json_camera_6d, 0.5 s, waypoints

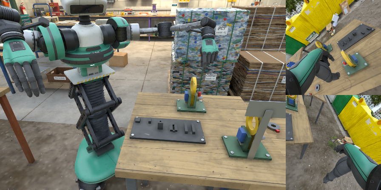R -337 -34 556, 1 87 49, 62 37 -69, 96, tips 15 -12 123, 21 106 124, 4 106 125, -13 107 122, -28 104 102. L 311 -147 905, 2 88 48, 12 -48 87, 29, tips 15 -17 125, 16 -78 126, 7 -44 74, -10 -40 66, -21 -39 60. Base. Camera 537, -1 -87 -49
{"right": {"position": [-0.337, -0.034, 0.556], "rotation": [0.787, -0.310, 0.534, 0.617, 0.375, -0.692], "gripper": 0.096, "thumb": [0.015, -0.012, 0.123], "index": [0.021, 0.106, 0.124], "middle": [0.004, 0.106, 0.125], "ring": [-0.013, 0.107, 0.122], "little": [-0.028, 0.104, 0.102]}, "left": {"position": [0.311, -0.147, 0.905], "rotation": [-0.993, -0.043, 0.109, 0.116, -0.481, 0.869], "gripper": 0.029, "thumb": [0.015, -0.017, 0.125], "index": [0.016, -0.078, 0.126], "middle": [0.007, -0.044, 0.074], "ring": [-0.010, -0.040, 0.066], "little": [-0.021, -0.039, 0.060]}, "base": [0.000, 0.000, 0.000]}

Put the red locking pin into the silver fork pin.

{"done": true}
